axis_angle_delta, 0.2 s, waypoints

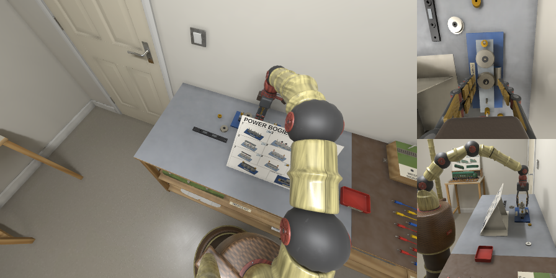R 652 432 101, -1 0 -100, 94 33 -1, 59. Base. Camera 29 243 885, 36 33 -87, 68 -73 0

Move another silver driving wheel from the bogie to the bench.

position: 0.0 0.0 -0.8; rotation: 0.69 -0.72 0.00 0.4; gripper: 3.5
base: 0.0 0.0 0.0
